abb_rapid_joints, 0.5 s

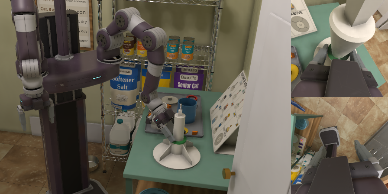R joints 16 10 22 127 0 21 -16, 320 -262 273, 0 0 -100, 0 -100 0, 94. L joints 16 45 53 92 0 -61 0, 466 309 105, 74 22 -64, 28 -96 -1, 72. Torso joints 843. Base. Camera 1469 -553 968, -74 50 -46, 55 84 3
T_ROB_R: MoveAbsJ [15.7,10.0,22.4,127.0,0.1,20.7,-15.8], vmax, fine, tool0;
T_ROB_R: g_MoveTo 94.0;
T_ROB_L: MoveAbsJ [16.4,45.4,52.6,92.4,0.2,-60.7,-0.3], vmax, fine, tool0;
T_ROB_L: g_MoveTo 72.3;
Set_torso [842.5];
Set_base [0.0,0.0,0.0];

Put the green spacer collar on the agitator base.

T_ROB_R: MoveAbsJ [15.7,9.9,22.4,127.1,0.1,20.6,-15.8], vmax, fine, tool0;
T_ROB_L: MoveAbsJ [16.4,45.3,52.6,92.6,0.2,-60.7,-0.3], vmax, fine, tool0;
T_ROB_L: g_MoveTo 84.3;
Set_base [0.1,-0.2,0.0];
